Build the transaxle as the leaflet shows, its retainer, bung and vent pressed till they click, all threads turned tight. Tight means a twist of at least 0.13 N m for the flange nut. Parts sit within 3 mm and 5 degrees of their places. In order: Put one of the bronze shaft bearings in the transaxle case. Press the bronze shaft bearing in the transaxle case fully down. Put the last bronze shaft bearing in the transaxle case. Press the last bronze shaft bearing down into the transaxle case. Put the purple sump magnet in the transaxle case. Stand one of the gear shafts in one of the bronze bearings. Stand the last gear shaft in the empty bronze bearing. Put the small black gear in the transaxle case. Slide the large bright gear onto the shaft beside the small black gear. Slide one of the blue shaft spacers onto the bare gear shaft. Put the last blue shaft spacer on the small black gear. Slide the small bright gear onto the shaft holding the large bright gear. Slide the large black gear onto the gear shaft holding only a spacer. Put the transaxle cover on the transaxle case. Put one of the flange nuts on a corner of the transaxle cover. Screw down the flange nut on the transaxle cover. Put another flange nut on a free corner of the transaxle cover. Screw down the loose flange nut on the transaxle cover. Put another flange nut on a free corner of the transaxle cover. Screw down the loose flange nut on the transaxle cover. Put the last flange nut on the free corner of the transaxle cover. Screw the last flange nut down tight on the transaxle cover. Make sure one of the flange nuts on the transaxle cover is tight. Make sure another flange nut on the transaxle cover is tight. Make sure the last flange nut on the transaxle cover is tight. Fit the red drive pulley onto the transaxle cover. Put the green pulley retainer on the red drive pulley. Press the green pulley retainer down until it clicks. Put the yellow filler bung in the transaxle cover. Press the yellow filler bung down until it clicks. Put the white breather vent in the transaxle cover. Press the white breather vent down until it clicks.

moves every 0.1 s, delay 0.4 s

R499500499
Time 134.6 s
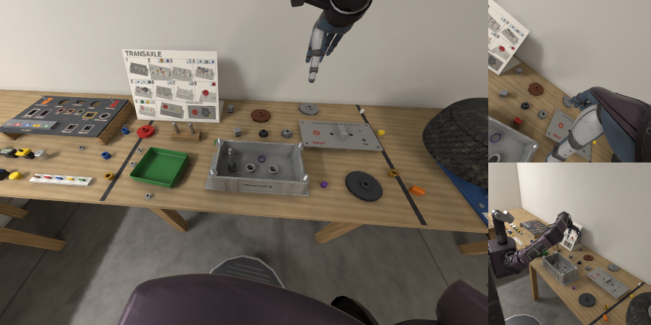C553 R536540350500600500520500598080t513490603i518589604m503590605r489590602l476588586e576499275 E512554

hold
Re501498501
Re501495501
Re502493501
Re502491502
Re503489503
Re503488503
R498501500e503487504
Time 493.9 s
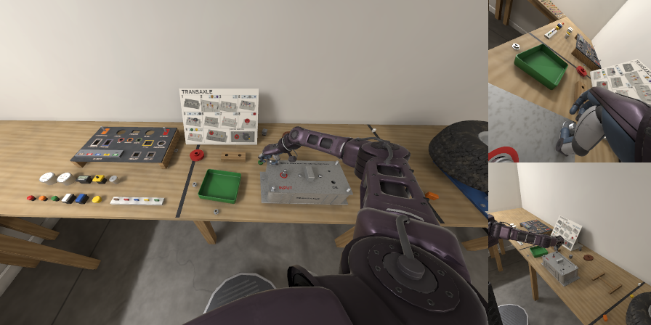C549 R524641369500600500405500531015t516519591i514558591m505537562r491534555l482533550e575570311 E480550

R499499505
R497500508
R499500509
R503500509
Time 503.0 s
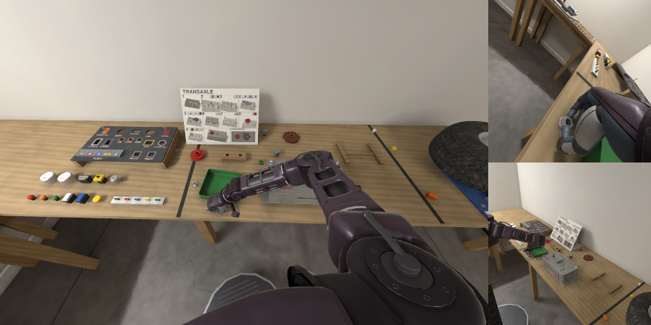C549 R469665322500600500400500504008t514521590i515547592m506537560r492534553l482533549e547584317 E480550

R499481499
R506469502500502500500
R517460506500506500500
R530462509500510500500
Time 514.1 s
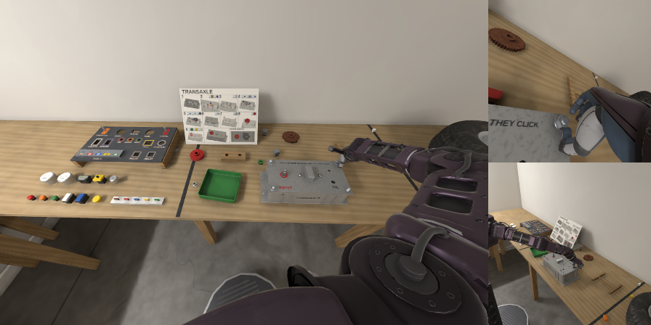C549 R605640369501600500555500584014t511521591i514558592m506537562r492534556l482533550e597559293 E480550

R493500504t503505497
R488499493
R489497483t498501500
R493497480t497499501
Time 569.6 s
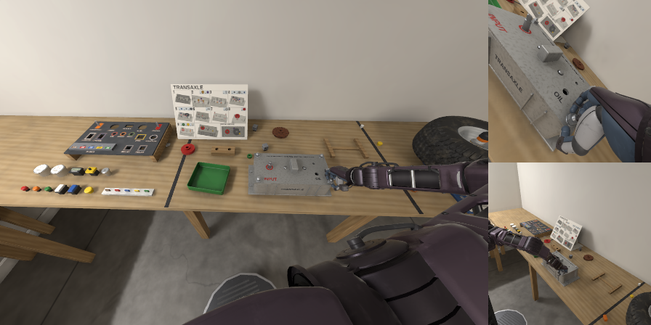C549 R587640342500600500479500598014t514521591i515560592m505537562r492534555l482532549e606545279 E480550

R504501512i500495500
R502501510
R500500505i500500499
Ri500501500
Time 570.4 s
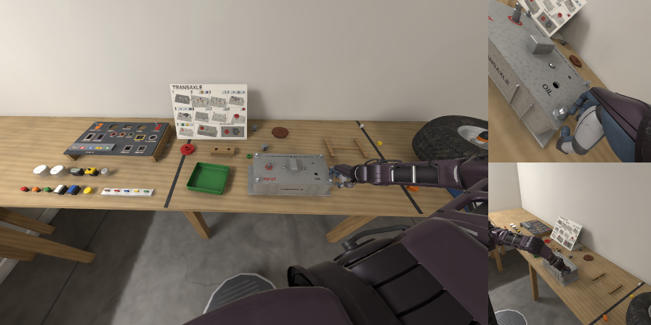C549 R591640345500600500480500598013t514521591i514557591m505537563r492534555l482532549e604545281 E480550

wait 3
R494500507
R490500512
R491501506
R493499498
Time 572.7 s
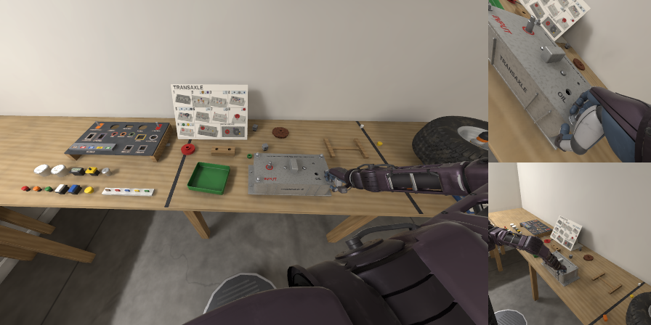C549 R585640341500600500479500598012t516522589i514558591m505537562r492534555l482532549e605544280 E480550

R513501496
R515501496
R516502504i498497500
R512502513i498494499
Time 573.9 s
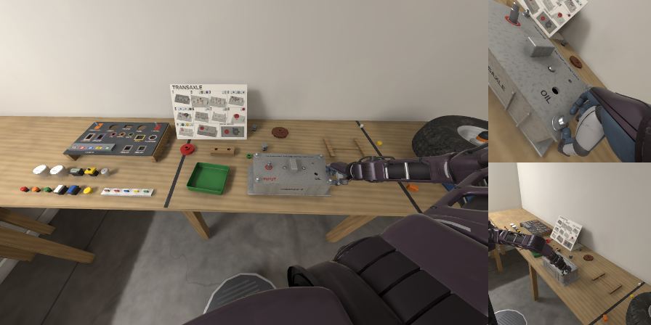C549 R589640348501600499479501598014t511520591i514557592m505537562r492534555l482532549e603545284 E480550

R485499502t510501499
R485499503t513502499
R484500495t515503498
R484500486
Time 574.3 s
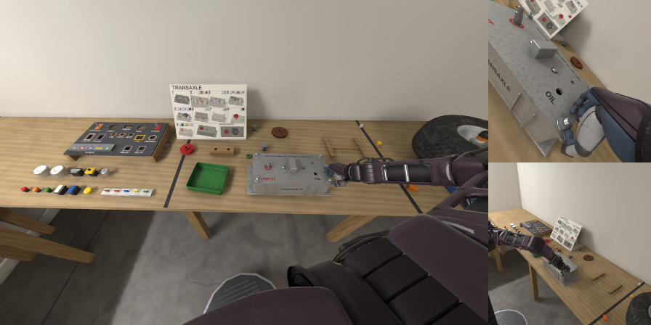C549 R586640347501600500479500598014t506520591i514558591m505537562r492534555l482532549e602545283 E480550

R489499480t518504497
R503500482t507503498
R509501492t498500501
R508501501t495499502
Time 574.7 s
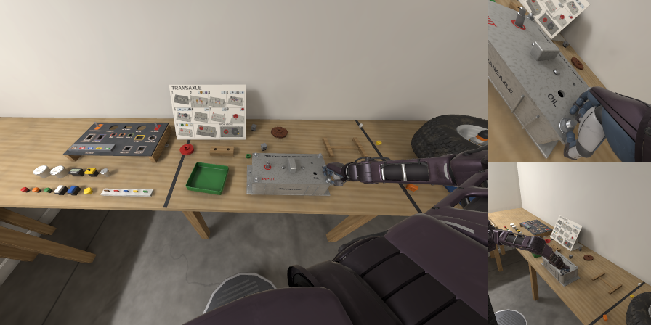C549 R583640345501600500479501598016t507519591i514558591m505537562r492534555l482532549e601545284 E480550

R506501505t495498501m500499501
R509501506
R512501504t498499500
R512502500i499500500
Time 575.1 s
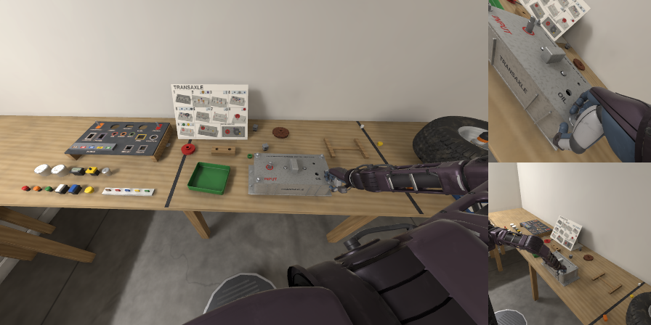C549 R585640341500600500479500598012t518522590i514558591m505537561r492534555l482532549e605543280 E480550

R509501495i499498500
R506500494
R505501503i500497500
R504501512i500495500
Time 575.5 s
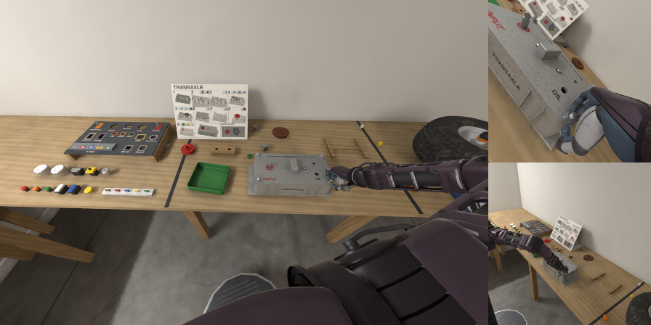C549 R588640342500600500479500598014t514521590i514560591m505536562r492534555l482532549e605544280 E480550

R502501511
Ri500499500
Ri500501500
Ri499502500
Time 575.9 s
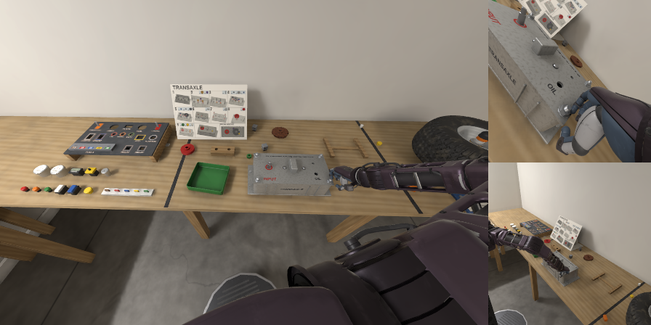C549 R590640343500600500479500598014t514520590i514558592m505536563r492534555l482532549e605544280 E480550

Ri500501500
hold
hold
hold
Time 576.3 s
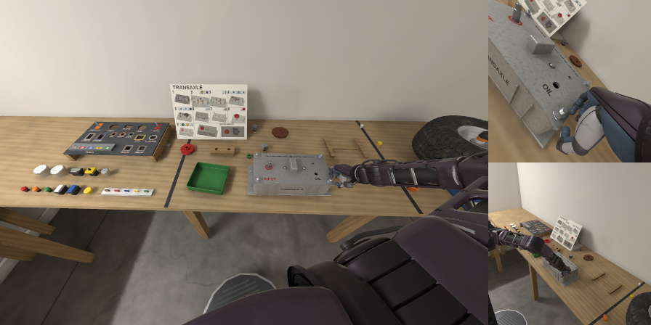C549 R591640345500600500480500598013t514521590i514557591m505536563r492534555l482532549e604544282 E480550

R497499499501503500500
R496499499502506500500
R495499499502508500500
R495499498501508500500
R495499498501507500500
R495499499502507500500
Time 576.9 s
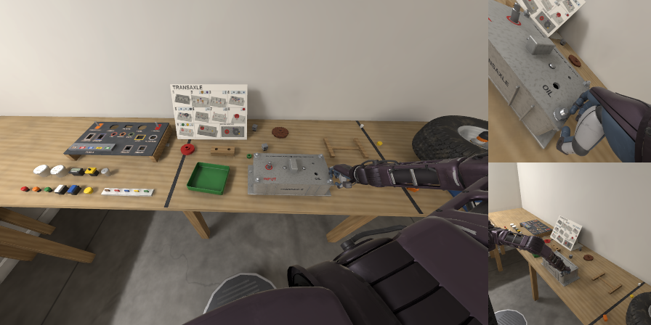C549 R590640345500600501482499598013t514521590i514558591m505536563r492534555l482532549e604544281 E480550

R494499499502508500500
R495499499501508500500
R495499498501507500500
R495499498502507500500
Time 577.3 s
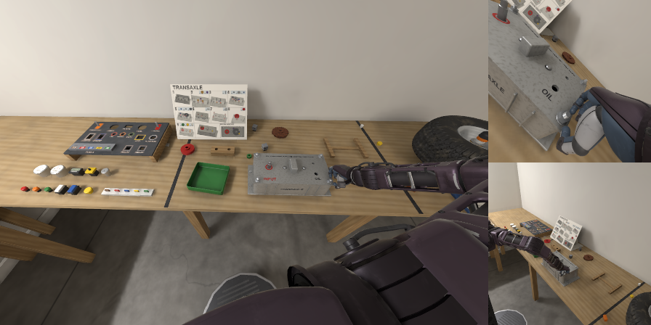C549 R589640345500600503493497600013t514521590i514558591m505536563r492534555l482532549e604545280 E480550

R496500499501506500500
R497500500501504500500
hold
hold
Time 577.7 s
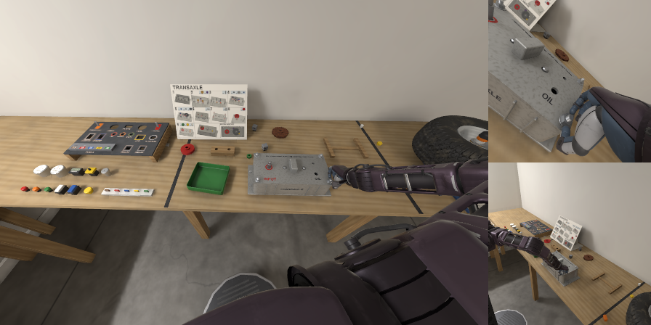C549 R587640344500600505503495600013t514521590i514558591m505536563r492534555l482532549e605545280 E480550

hold
hold
hold
hold
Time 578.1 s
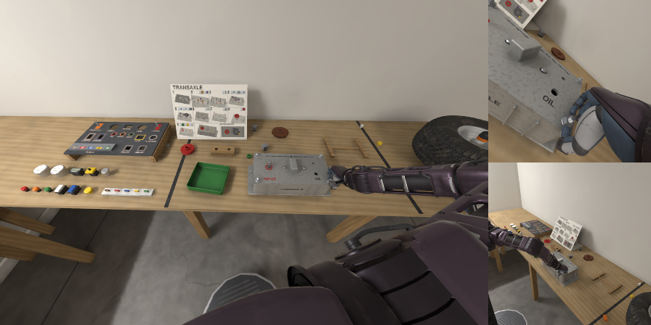C549 R586640344500600506510494599013t514521590i514558591m505536563r492534555l482532549e605546280 E480550

hold
R500499500t501505500i501495500
hold
Ri500495500
Rt500502500i500495500
Rt499498500i500495500
Rt501507496i502491495m500501499r500500499l500501500
Rt502517490i504484488m500500497r500500498l500501498
Rt503524485i505479482r500500497l501500498
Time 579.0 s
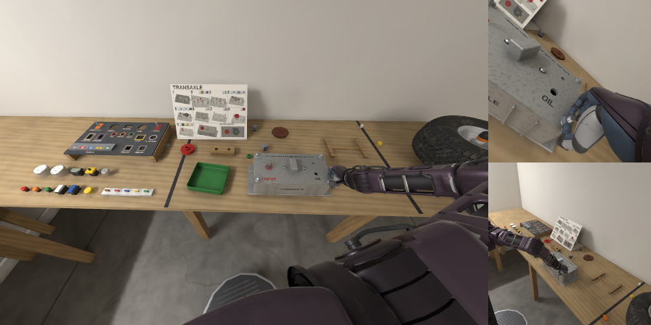C549 R587640344500600506510494599006t515525591i515552592m505536563r492534555l482532549e605546280 E480550

Ri505479483m500500497l501500498
Rt504525484i506476482m500500497r500500498l501500498
Rr500500498
Ri506476481m500500497r500500498l500500498
hold
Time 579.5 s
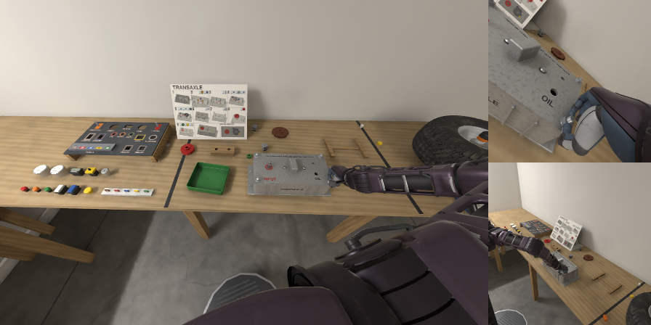C549 R587640344500600506510494599005t514526590i515551592m505536560r492534553l482533548e605546280 E480550

Rm500500497r500500498l500500498
hold
hold
Ri506476480m500501499r500501498l500501499
hold
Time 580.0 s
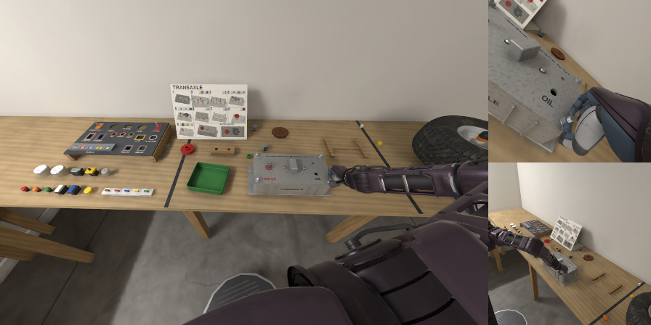C549 R587639344500600506509494599005t514526590i515551592m505536556r492533550l482533545e605546280 E480550

hold
R499500500500508500500
R498500500500516500500
R498500500500519500500
R499500500500519500500
R499500500500519500500
R499500499500518500500
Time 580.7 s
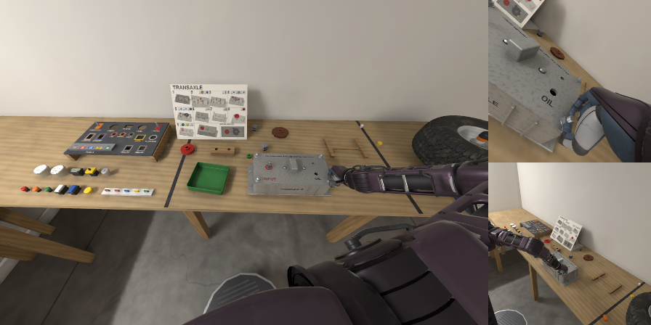C549 R587639344501600506514494599005t514527590i515551592m505537553r492534548l482534543e605546280 E480550

R500500499500512500500
hold
hold
R499500499500506500500
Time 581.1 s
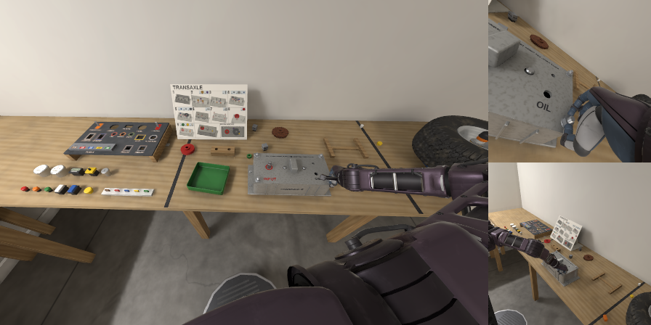C549 R586639344502600506540494592005t511526591i516552592m505537553r492534548l482534543e605550281 E480550

R499500499500511500500
R499500499500509500500t510525482m500501499r500501499l500501499
hold
hold
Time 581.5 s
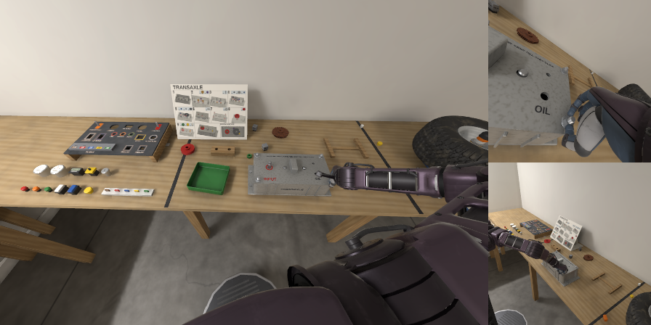C549 R587639344503600505549494587005t510527591i516552593m505537553r492534548l482534543e605552281 E480550

R500500499500493499500t510520488i504479485
R500500500500486499500t504507497i501492496
R500501500500482500500t499499500i500501500
R500499500500482500500t499497500i500504500
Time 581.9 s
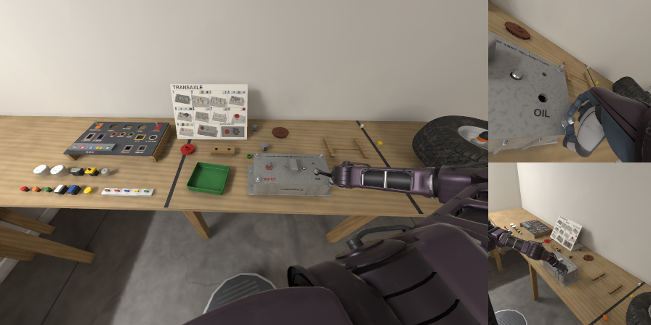C549 R586639344503600505557494582005t508527591i516552593m505538553r492535547l482535543e604554281 E480550

R499493500500489500500t498494500i500506500
R498486500t501489500i499510499m500499504r500498502l500499501
R498481499500499500500t503492500i498507499m500498506r500499505l500498504
R499481499t504497500i498504499m500499505r500499504
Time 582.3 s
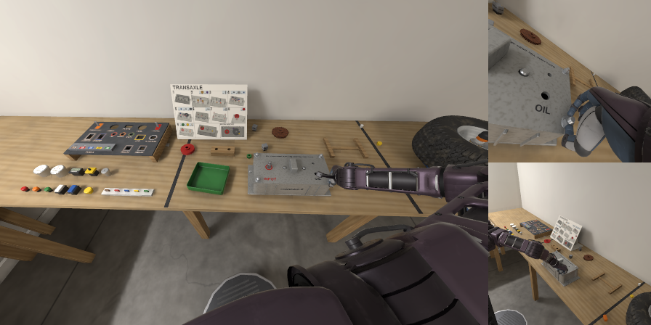C549 R586639345503600505543494590006t510526591i516552593m505538553r492535547l482535542e605551281 E480550

R499484500t504501500m500500505r500500503l501499505
R499488500m500500504r500501503
R499493500r500501503l500500503
Rm500500502
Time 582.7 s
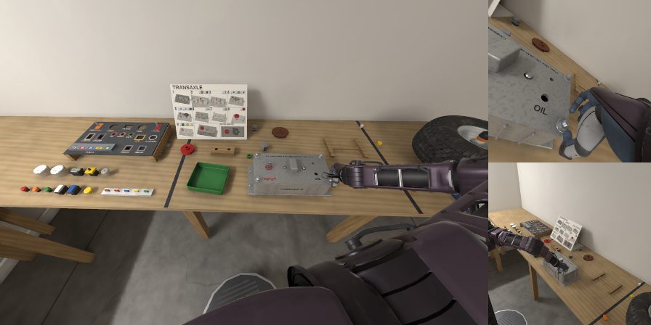C549 R586635344502600505533494594020t510516591i515561592m505537556r492534549l482534544e605544280 E480550

Rr499500502
hold
Rr500499501
R499498500t501505499i501495499m500500499
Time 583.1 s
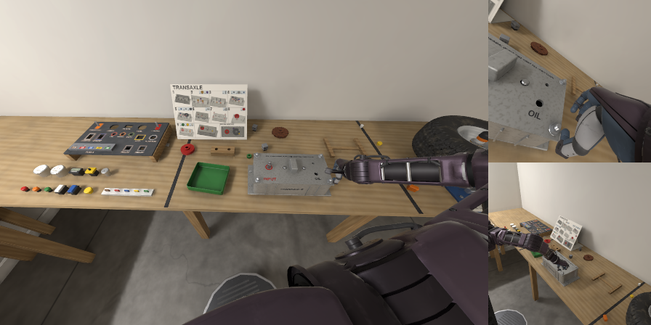C549 R586630344502600505533494594019t513517591i514562591m505537561r492534553l482533549e604540280 E480550

R499497500t500501500i500499500m500500501
Rt501507498i501494498m500500499r500500499l501500499
Rt500499500i500501500m500500501r499500500l501500500
Rr500500501
Rr500500501l500500501
B501500500
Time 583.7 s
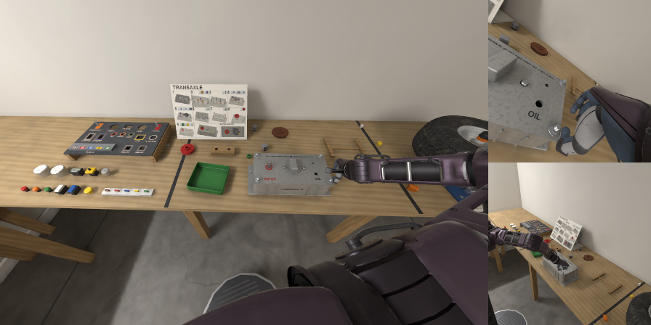C549 R586629344502600505533494594015t514520590i514559591m505537562r492534555l482533550e604539279 E480550

B508500500
B521499500
B535498500
B547498500
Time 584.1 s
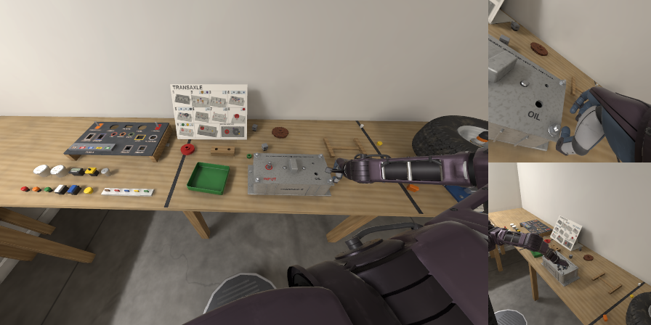C549 R586629344502600505533494594016t514520590i514560591m505537563r492534556l482533550e604539279 E480550

B555498500
B558497500
B558497500
B553498500
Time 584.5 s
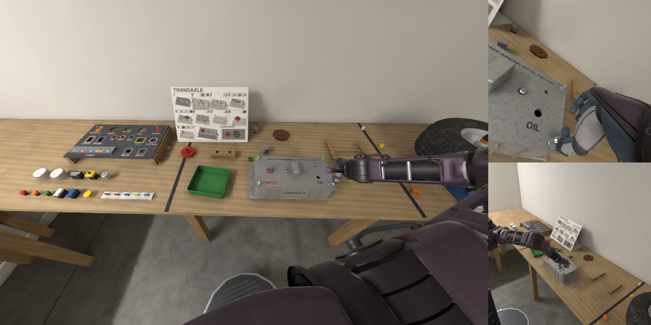C549 R586629346502600506533494594016t514519590i514560591m505537563r492534556l482533550e604540282 E480550

B543498500
B531498500
B517499500
hold
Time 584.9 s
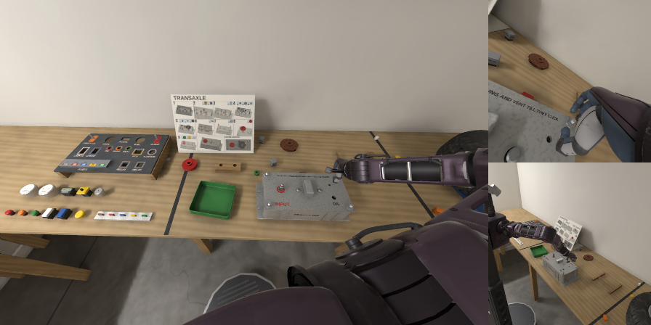C549 R586629344502600505533494594016t514519590i514560591m505537563r492534556l482533550e604539279 E480550

hold
hold
hold
hold
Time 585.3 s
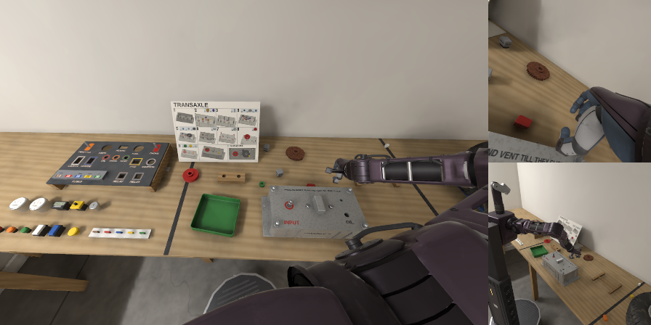C549 R586629343502600505533495594016t514519590i514560591m505537563r492534556l482533550e605539277 E480550

hold
hold
hold
R508501493500497500500
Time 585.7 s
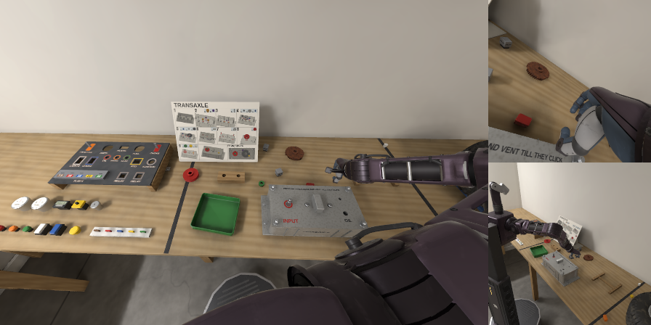C549 R586629345502600506533494594016t514519590i514560591m505537563r492534556l482533550e604539280 E480550

R517502487500493500500
R525503482501491500500
R528504480501490500500
R525504481500491500500
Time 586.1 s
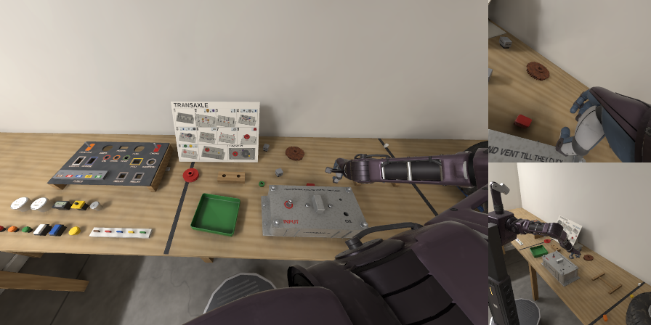C549 R586629344502600505533494594016t514519590i514560591m505537563r492534556l482533550e604539279 E480550

R520504484499493500500
R510506491
R503507497
R499506500500499499500
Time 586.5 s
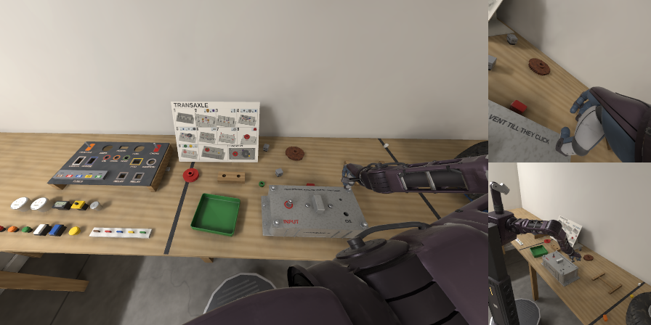C549 R596630338501600507521493597016t514519590i514560591m505537563r492534556l482533550e605534276 E480550

R498504500
R498502500500500500500
hold
hold
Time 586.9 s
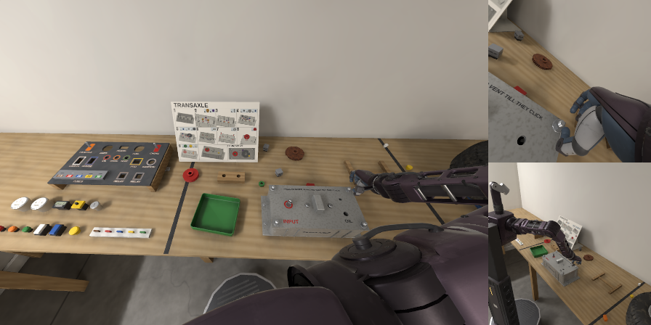C549 R601633334500600506515494599016t514519590i514560591m505537563r492534556l482533550e606534273 E480550

hold
hold
hold
R499500500500497500500
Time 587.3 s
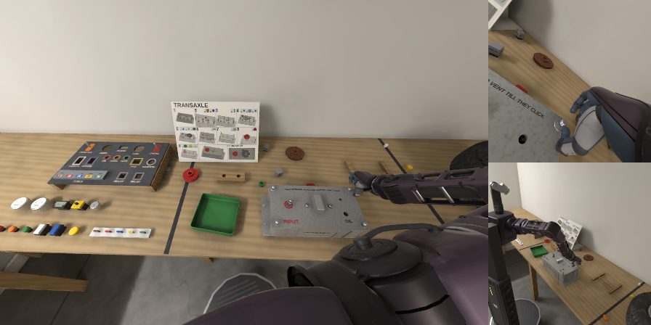C549 R601634334501600506515494599016t514519590i514560591m505537563r492534556l482533550e606536273 E480550

R499501500500494500500
R499502501500493500500
R499503501500492500500
R499503500500492500500
R499503500500493499500
R498504500500493499500
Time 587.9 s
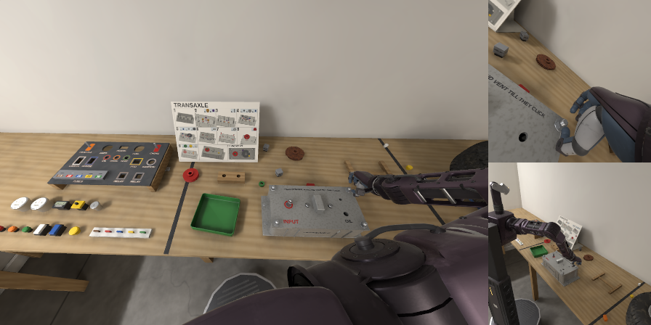C549 R601635334500600506509494599016t514519590i514560591m505537563r492534556l482533550e606536272 E480550

R498506500500494500500
R499507500
R499507501500499500500
hold
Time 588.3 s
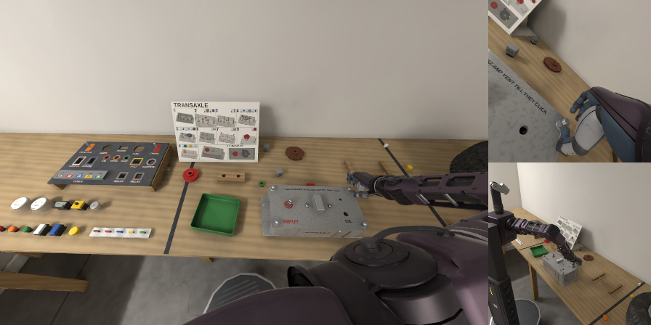C549 R601636334500600506498494600016t514519590i514560591m505537563r492534556l482533550e607539271 E480550

R498501500
hold
hold
Rt500505500i500496500
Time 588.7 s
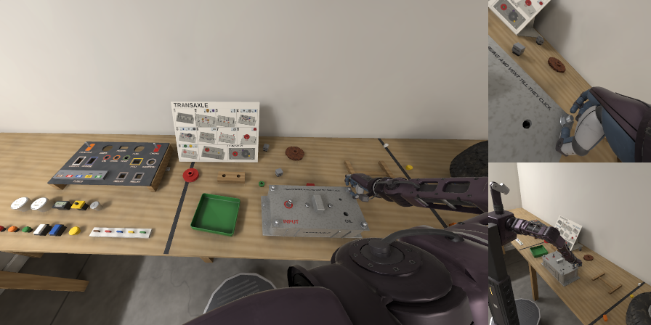C549 R601639334499600506494494600016t514519590i514560591m505537563r492534556l482533550e608542270 E480550

hold
R498500501i500496501
Ri500496501
Ri501496500
Rt501501500i501495500
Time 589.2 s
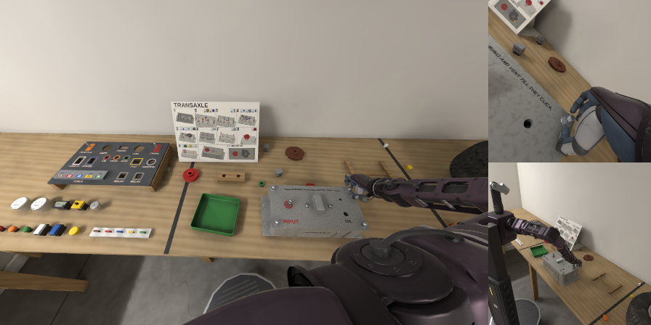C549 R601640334499600506494494600015t514520590i514559591m505537563r492534556l482533550e608543270 E480550

Rt501502500i501495500
Rt501503500i499500500
Rt500503498i500495497m500500499r500500499
Rt501514493i503486491m500500497r500500498l500500498
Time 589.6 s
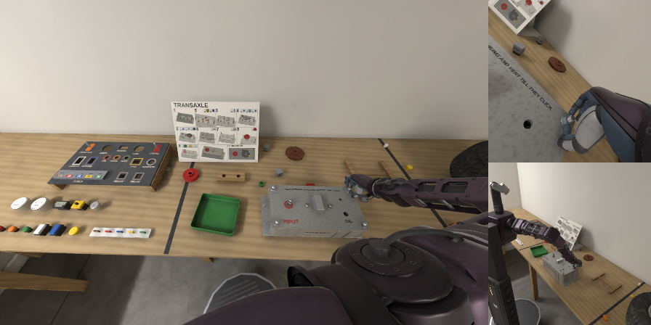C549 R601640334499600506494494600008t514524590i515554592m505537563r492534556l482533550e608543270 E480550

R498499500t503522487i505478484r500500497
Rt503522486i505477483m500500497l501500498
Rt503523486m500500497r500500498l501501498
Rt503524484i506476481r500500498
Rm500500497r500500498l500500498
Rr500500498l500500498
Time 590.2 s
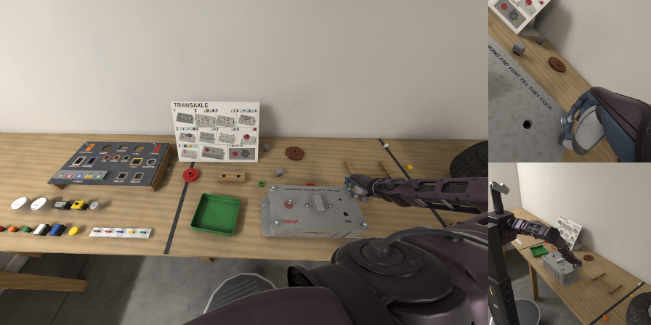C549 R601640334500600506493494600006t515526590i515552592m505537560r492534554l482533548e608543270 E480550

hold
Rm500500498r500500498l500500498
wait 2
Rt503523484m500501498r500501498l500501499
hold
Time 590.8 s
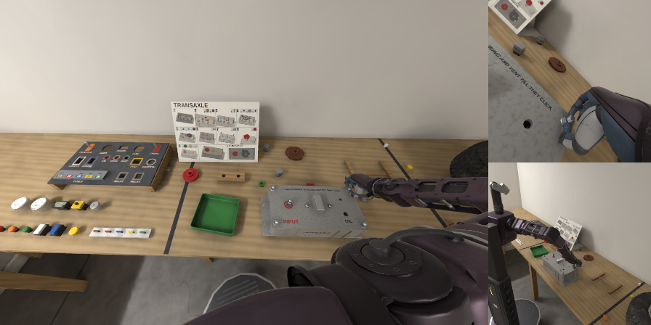C549 R601640334499600506493494600005t515527590i515553592m505537556r492534550l482534545e608543270 E480550

hold
R498499500500508500500
R499499500500516500500
R499499500500520500500i506475480r500501499l500501499
R499499500500520500500
R500499499500520500500
R500499499500518499500
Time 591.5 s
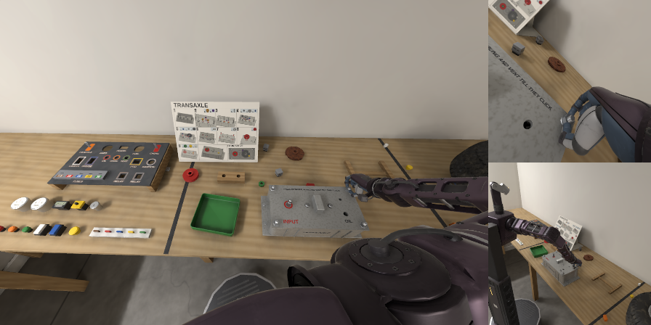C549 R601640334499600506497494600006t514527591i515553593m505538553r492534548l482534543e607542271 E480550

R500500499500511499500
hold
R500500499500501500500
hold
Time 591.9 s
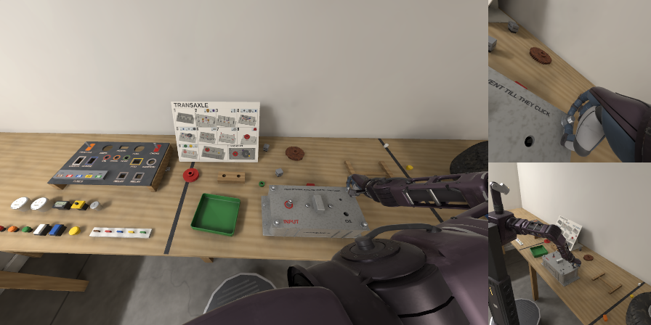C549 R601639334501600506525494597006t511526591i515553593m505538553r492535547l482535542e607541274 E480550

hold
R500500499500508500500t508524484r499501500
R499500499500515500500
R499500499500512500500
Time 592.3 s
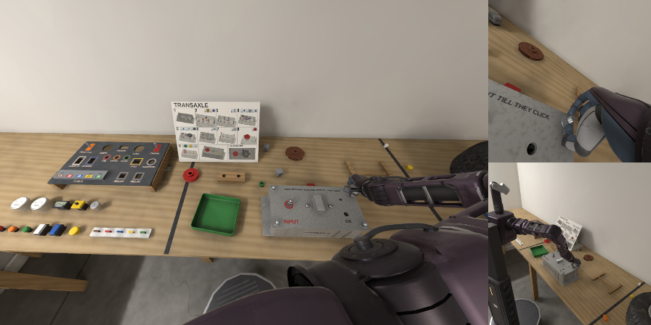C549 R602639334502600506534494594006t510526590i516553593m505538553r492535547l482535542e607541275 E480550

hold
hold
R498500500500507500500t509524483i506476481
R499500499500514500500
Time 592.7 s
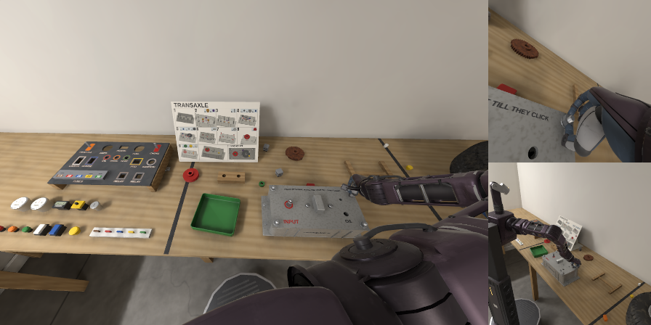C549 R602639334503600505544494589006t511527591i515552592m505538553r491536547l482535542e606542275 E480550

R498500500500511500500
hold
hold
R498499500501507500500
